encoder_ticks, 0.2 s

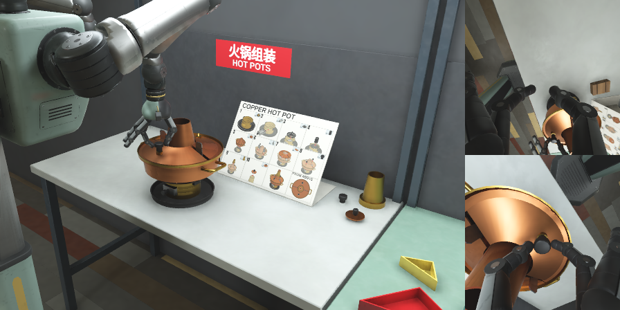R joints 114 8 -124 112 -54 12 45, 438 -19 226, 0 0 -100, -82 57 0, 28, tips 0 -24 145, 23 103 129, 0 22 147, -23 102 129. L joints 134 55 -134 118 -73 17 -51, 461 329 324, 1 0 -100, 96 -29 1, 21, tips 0 20 145, 23 -102 129, 0 -19 146, -23 -103 129. Torso joints 851. Base. Camera -436 -990 748, 73 56 -40, 61 -79 1
3347,2140,638,3317,1438,2185,2560,28,0,-24,145,23,103,129,0,22,147,-23,102,129,3573,2679,519,3396,1218,2242,1473,21,0,20,145,23,-102,129,0,-19,146,-23,-103,129,851,0,0,2048

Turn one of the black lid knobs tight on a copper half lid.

3339,2146,649,3315,1425,2182,2697,18,0,-18,143,23,100,132,0,13,144,-23,100,131,3574,2678,519,3396,1217,2244,1472,22,0,20,145,23,-102,129,0,-19,146,-23,-103,129,850,0,0,2048
